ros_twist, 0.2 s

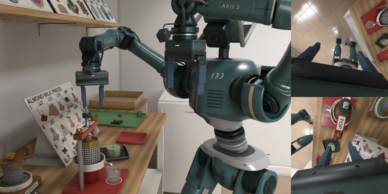R 489 -180 253, 1 1 -100, 97 -25 0, 48. L 375 182 362, 0 0 -100, 0 -100 0, 110. Base. Camera 843 736 491, -52 -83 -21, -85 53 0

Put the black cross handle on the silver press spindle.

right_twist: {linear: {x: -0.129, y: -0.188, z: -0.084}, angular: {x: 0.00, y: 0.02, z: -0.24}}
right_gripper: {position: 0.048}
left_twist: {linear: {x: 0.000, y: 0.000, z: 0.000}, angular: {x: 0.00, y: 0.00, z: 0.00}}
left_gripper: {position: 0.110}
cmd_vel: {linear: {x: 0.000, y: 0.000}, angular: {z: 0.00}}
